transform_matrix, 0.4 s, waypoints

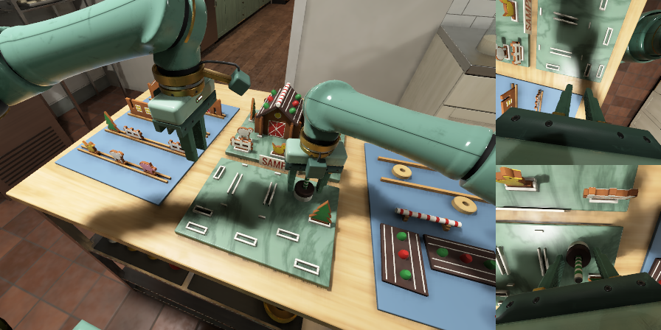R 528 18 50, 0 0 -100, 26 -97 0, 55. L 434 224 180, 0 0 -100, -100 0 0, 23. Base. Head 20 46. Camera 174 28 458, 65 24 -72, 34 -94 0
right matrix: 0.965 0.261 0.003 0.528 0.261 -0.965 0.003 0.018 0.004 -0.002 -1.000 0.050; gripper: 0.055
left matrix: 0.002 -1.000 -0.002 0.434 -1.000 -0.002 0.002 0.224 -0.002 0.002 -1.000 0.180; gripper: 0.023
base: 0.000 0.000 0.000
head: 0.352 0.800

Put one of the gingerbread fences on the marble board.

right matrix: 0.965 0.261 0.004 0.527 0.261 -0.965 0.002 0.019 0.005 -0.001 -1.000 0.099
left matrix: -0.012 -1.000 -0.007 0.464 -1.000 0.012 0.007 0.317 -0.007 0.007 -1.000 0.175; gripper: 0.066
